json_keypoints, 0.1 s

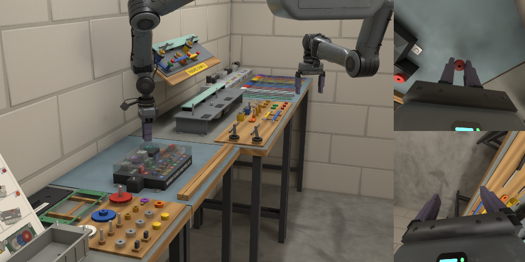R 504 -218 176, 0 0 -100, 0 100 0, 94. L 388 502 49, -1 0 -100, 99 11 -1, 25. Base. Camera -1393 677 610, 94 -20 -29, -21 -98 0
{"right": {"points": [504.1, -218.0, 295.5, 504.1, -275.0, 175.5, 504.1, -161.0, 175.6]}, "left": {"points": [389.3, 501.4, 169.1, 410.3, 504.2, 48.9, 365.2, 499.4, 49.4]}, "base": [0.0, 0.0, 0.000]}

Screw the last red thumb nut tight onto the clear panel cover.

{"right": {"points": [503.9, -217.8, 295.4, 503.9, -274.8, 175.4, 503.9, -160.8, 175.4]}, "left": {"points": [349.4, 511.2, 198.1, 357.5, 514.7, 78.0, 338.2, 507.8, 78.3]}, "base": [-0.1, -0.1, 0.000]}
